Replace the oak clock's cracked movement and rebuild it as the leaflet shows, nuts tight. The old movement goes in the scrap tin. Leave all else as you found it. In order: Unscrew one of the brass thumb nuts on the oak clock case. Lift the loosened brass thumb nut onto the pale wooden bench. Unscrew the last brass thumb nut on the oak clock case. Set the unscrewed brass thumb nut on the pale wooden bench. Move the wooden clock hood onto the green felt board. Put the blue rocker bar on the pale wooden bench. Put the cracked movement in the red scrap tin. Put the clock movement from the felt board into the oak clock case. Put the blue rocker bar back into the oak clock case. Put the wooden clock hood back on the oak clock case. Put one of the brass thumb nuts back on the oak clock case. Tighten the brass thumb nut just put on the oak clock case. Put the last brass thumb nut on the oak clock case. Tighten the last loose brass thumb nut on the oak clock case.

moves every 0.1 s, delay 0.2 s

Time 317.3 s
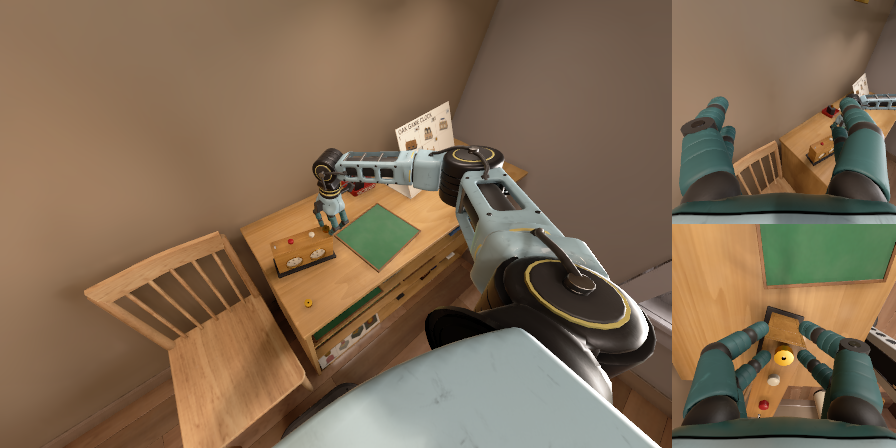C549 R495637373500600499573499431030t518477631i519523631m481523631r481477631e559562335 L405529286508514599600501492111t519566631i519434631m481434631r481566631e387584191 E467548

R490499501500431500500e488498502
R490500498500431501500e490496502
R490499496501431501500e491497502
R491499494500431501500
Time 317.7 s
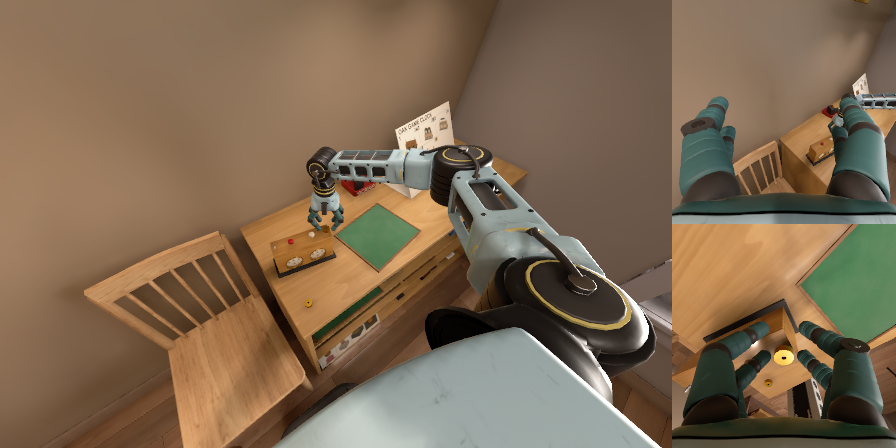C549 R492636374501600499600499507030t518477631i519523631m481523631r481477631e555562336 L405529286508514599600501492111t519566631i519434631m481434631r481566631e387584191 E467548

R493499493500434500500
R496500494500452500500
R498500496500474500500
hold
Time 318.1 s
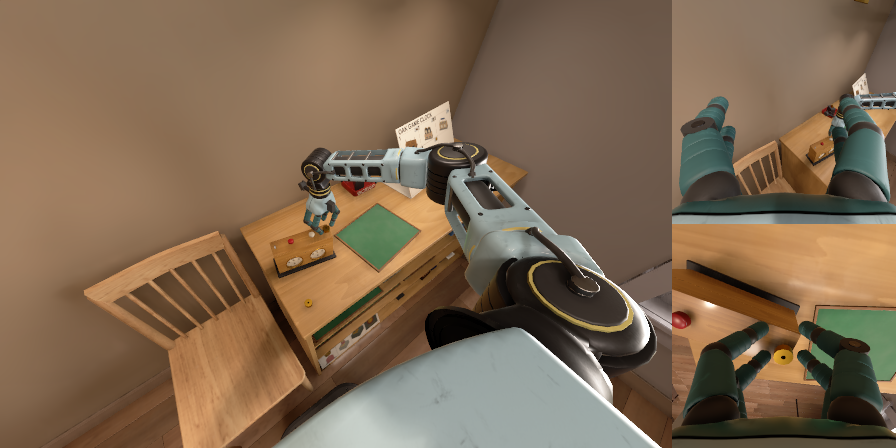C549 R489636372500600500564500577030t518477631i519523631m481523631r481477631e553562337 L405529286508514599600501492111t519566631i519434631m481434631r481566631e387584191 E467548

hold
hold
Rt500505500i500495500m500495500r500504500
Ri500496500m500496500
R501500499500501500500t500505498i500493498m500493498r500507498
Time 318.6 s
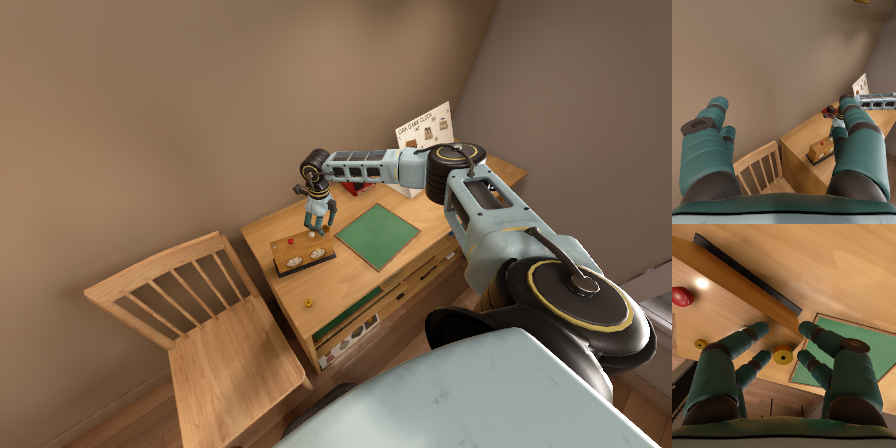C549 R488637372500600500552500585030t518477631i519523631m481523631r481477631e553562337 L405529286508514599600501492111t519566631i519434631m481434631r481566631e387584191 E467548

Rt500504500i500496500m500495500r500504500
R501500499500502500500t500505500i500496500m500495500r500504500
Rt500503501i500497501m500501501r500499501
R501499500501503500500t500504500i500496500
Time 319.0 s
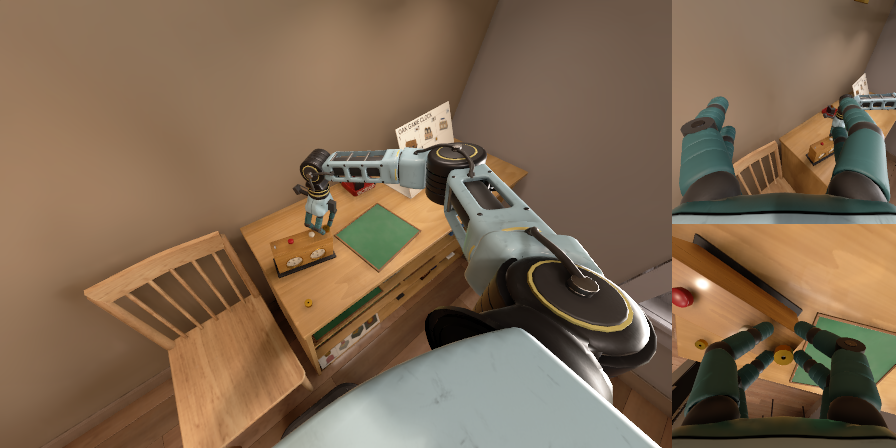C549 R488637372500600499553500585019t518482630i519518630m481518630r481481630e553562337 L405529286508514599600501492111t519566631i519434631m481434631r481566631e387584191 E467548

R501500500501507500500t500501500i500499500m500498499r500501500
R503500503500526501500t500503499i500496498m500492498r500507498
R506500505500546501500t500505498i500492497m500487496r500512496
R509499505500561500500t500507497i500489496m500485495r500514495
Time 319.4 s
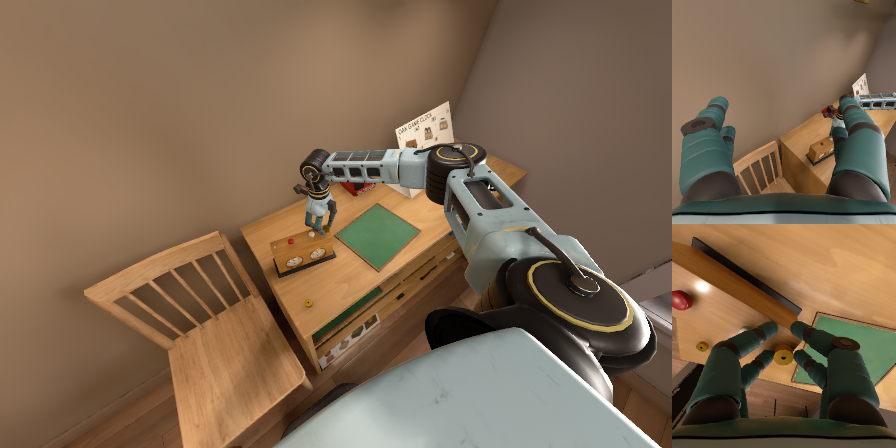C549 R488637372501600500556500583012t518487631i519514631m481519631r481480631e553562337 L405529286508514599600501492111t519566631i519434631m481434631r481566631e387584191 E467548

R511499504500567500500r500514495
R511499502500569500500i500495498
R512499500500569500500
R511499498500569500500t500496502i500506502m500495499r500505499e508498499
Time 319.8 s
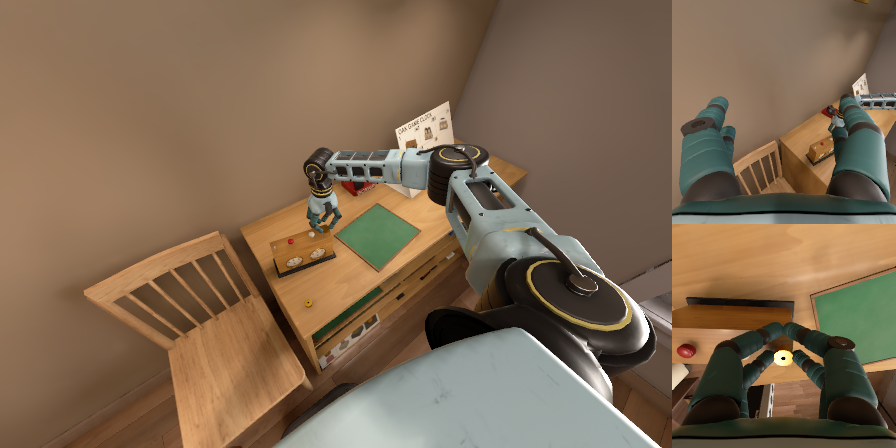C549 R491637374500600500594500534000t518492628i519506628m481516631r481482631e554562336 L405529286508514599600501492111t519566631i519434631m481434631r481566631e387584191 E467548

R511499496500569500500e509497499
R510500494500568500500m500495498
R509500492500568500500t500501499i500499499m500490496r500510497
R507500490500568500500t500505498i500493497m500485494r500514495
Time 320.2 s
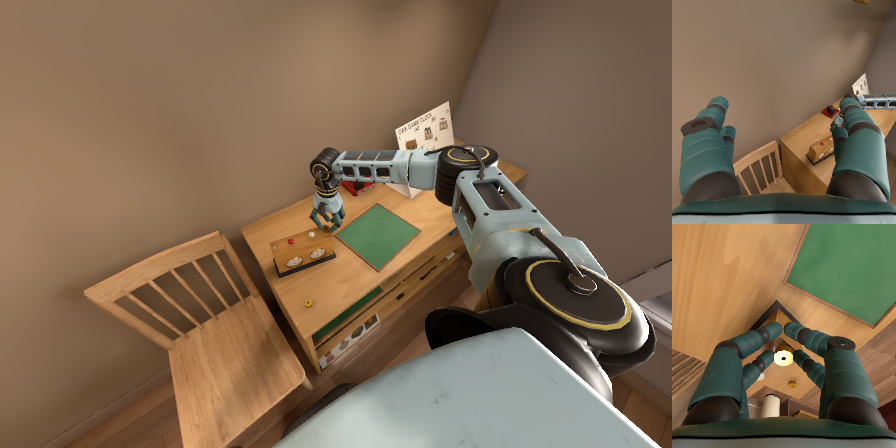C549 R494637373500600500589500453003t518490630i519509629m481517632r481481631e558562336 L405529286508514599600501492111t519566631i519434631m481434631r481566631e387584191 E467548

R505500489499569500500
R503500489499569500500m500486495
R501500488499569500500t500501499
R498500489500569500500t500498501i500502501m500490497r500509497e500500500
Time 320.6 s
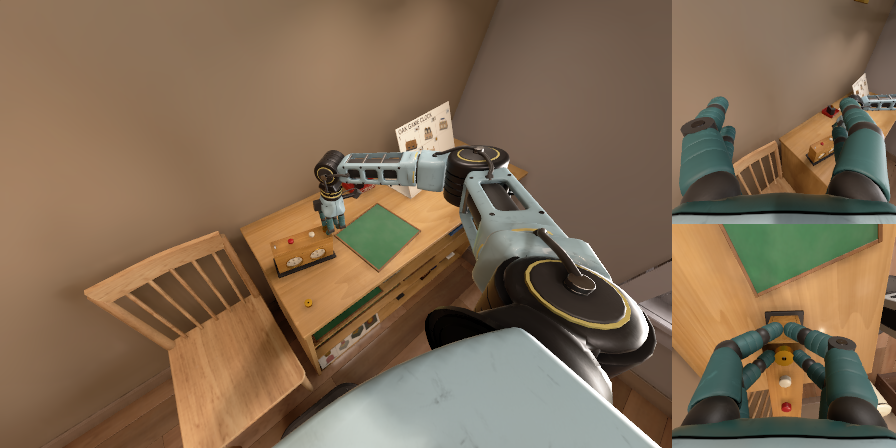C549 R497637371500600500527501404000t518492629i519506628m481517631r481482631e562562335 L405529286508514599600501492111t519566631i519434631m481434631r481566631e387584191 E467548

R496500489500569500500t500495501i500506502m500494498r500504498e498498501
R494499491499569500500
R493499492499568500500t500500499i500501500m500490497r500509497
R492500494499568500500t500505498i500494497m500485494r500513495
